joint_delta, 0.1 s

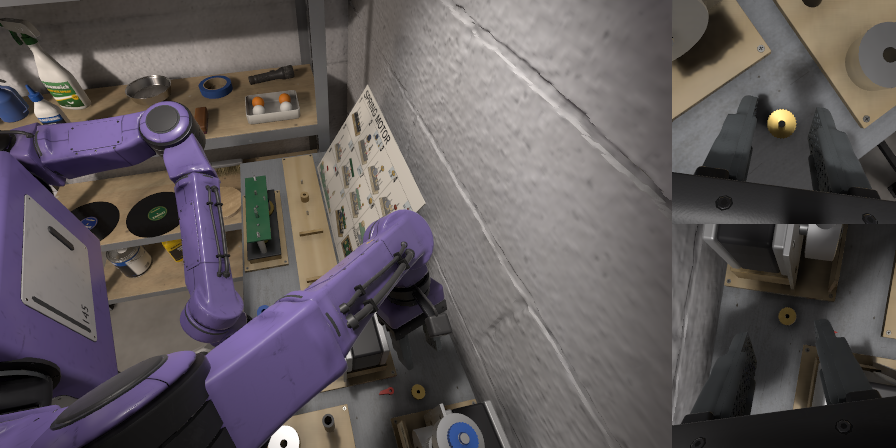R joints 133 25 28 87 84 91 100, 563 -337 171, 0 -48 -88, -100 -1 0, 47. L joints 94 -9 71 97 52 60 39, 343 -230 54, 22 -43 -88, -89 -46 0, 41. Torso joints 780. Base. Camera 374 -417 721, 29 54 -79, 87 -49 -2

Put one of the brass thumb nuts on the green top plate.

R447502483416519529529500 L498498499497498498500500 B500500500
